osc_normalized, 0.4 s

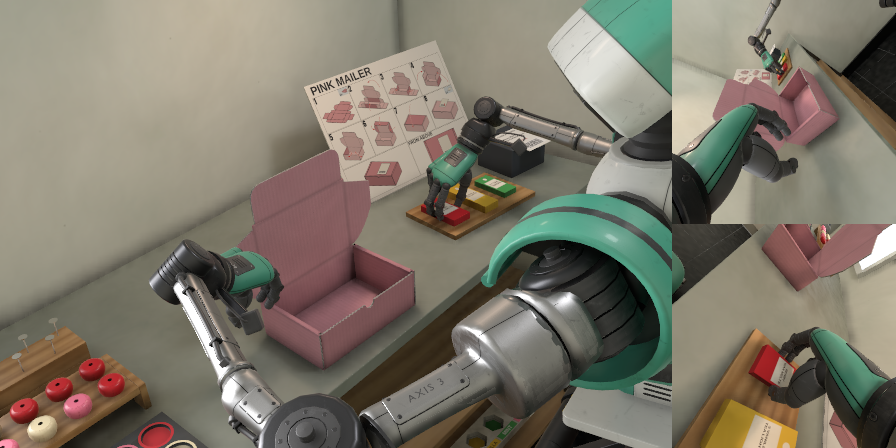R 524 -402 34, 19 -5 -98, 27 96 0, 45, tips 15 16 125, 24 76 125, 6 76 125, -9 40 59, -21 39 54. L 518 206 167, 35 -20 -92, 11 98 -17, 36, tips 15 -21 124, 24 -72 125, 6 -73 125, -10 -40 66, -21 -39 59. Base. Camera -145 805 808, 55 -67 -50, -81 -59 -9

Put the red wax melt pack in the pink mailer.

[-0.005, 0.101, 0.408, 0.000, 0.000, 0.000, 0.37, 0.000, 0.000, 0.000, 0.000, 0.000, 0.000, 0.000, 0.000, 0.000, -0.006, 0.010, -0.018, -0.007, 0.009, -0.012, 0.000, 0.000, 0.000, 0.000, 0.000, 0.000, 0.25, 0.000, 0.000, 0.000, 0.000, 0.000, 0.000, 0.000, 0.000, 0.000, 0.000, 0.000, 0.000, 0.000, 0.000, 0.000, 0.000, 0.000, 0.000]
